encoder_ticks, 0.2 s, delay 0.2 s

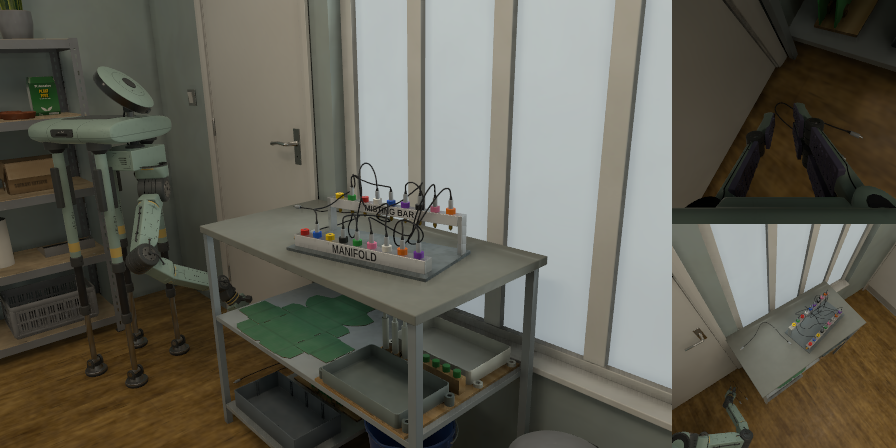R joints 67 60 -140 107 5 -36 -87, 613 88 256, 48 33 -81, 7 -94 -34, 23. Torso joints 439. Base. Camera 1815 -1765 1313, -38 88 -27, 92 39 -4
2812,2728,457,3269,2109,1643,1057,23,439,0,0,2048

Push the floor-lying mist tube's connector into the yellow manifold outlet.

2818,2671,429,3186,1847,1754,1224,23,439,0,0,2048
